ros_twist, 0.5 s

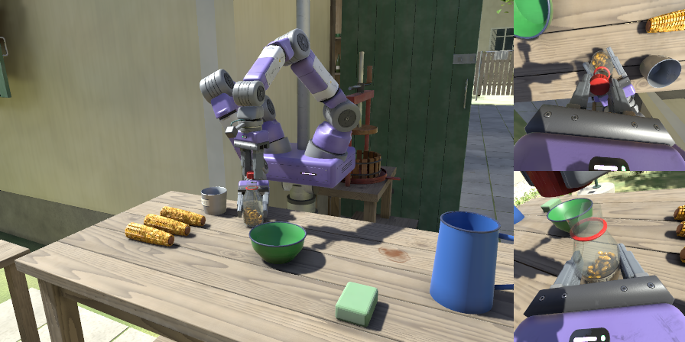R 513 56 844, 85 40 -34, 43 -90 0, 63. L 499 54 959, 0 0 -100, -28 -96 -1, 35. Camera 1402 572 1252, -84 -47 -27, -48 88 -4

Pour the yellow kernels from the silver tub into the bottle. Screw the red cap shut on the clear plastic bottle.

right_twist: {linear: {x: 0.000, y: 0.000, z: 0.000}, angular: {x: 0.00, y: 0.00, z: 0.00}}
right_gripper: {position: 0.059}
left_twist: {linear: {x: 0.000, y: -0.005, z: -0.018}, angular: {x: -0.01, y: 0.00, z: -0.02}}
left_gripper: {position: 0.027}
